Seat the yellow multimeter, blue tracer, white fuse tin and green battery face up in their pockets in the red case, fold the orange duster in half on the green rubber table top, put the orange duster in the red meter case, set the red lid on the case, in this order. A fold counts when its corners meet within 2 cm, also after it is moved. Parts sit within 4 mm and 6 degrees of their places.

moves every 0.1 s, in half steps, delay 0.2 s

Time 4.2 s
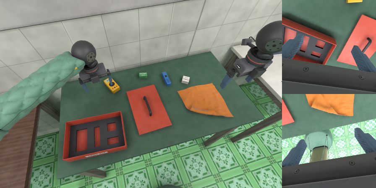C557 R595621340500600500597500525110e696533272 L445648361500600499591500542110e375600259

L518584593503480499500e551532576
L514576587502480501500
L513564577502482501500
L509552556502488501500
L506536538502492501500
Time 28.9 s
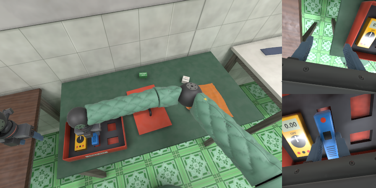C557 R433686309500600500598500520029e555642341 L372661295500600500598500520069e354615171

R502532501
R503528499
R503524499
R503522499
R501514498
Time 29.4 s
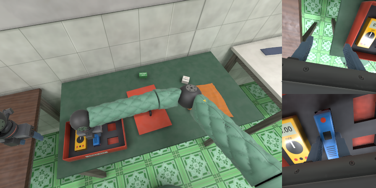C557 R433693310500600500598500520029e555646340 L372661295500600500598500520069e354615171

hold
hold
hold
R503500499500500500512
hold
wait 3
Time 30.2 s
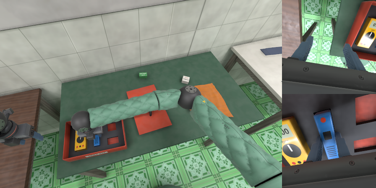C557 R433695310500600500598500520029e555647340 L372661295500600500598500520069e354615171

hold
R503494499
R503474499
R506450501e499470506
R521422512500496500500
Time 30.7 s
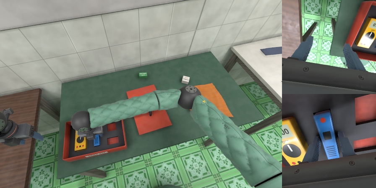C557 R434694310500600500598500520041e555647340 L372661295500600500598500520069e354615171

R541410526500490500500
R571424546500472500500
R595452564500454500500
R606480573500444500500e606482533
R609494575500442500500e615486529
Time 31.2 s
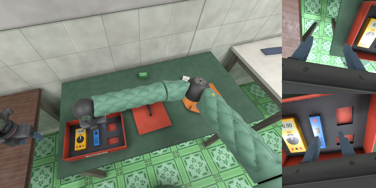C557 R447676319500600500593500538041e568637347 L373661295500600500598500519069e354615171

R608498574500442500500
R613500577501440498500
R613500577501440498500
R609500575499442497500
R608498574498442499500e610492501
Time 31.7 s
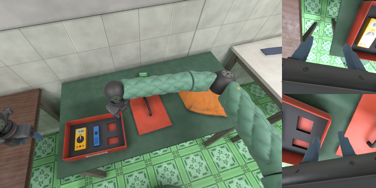C557 R475675338499600501561500579041e599634352 L372661295500600500598500520069e354616171

R608498574500442500500e608486498
R611500576500442500500
R612500574501442498500
R609500575501442498500
R611500576500442500500e599490481
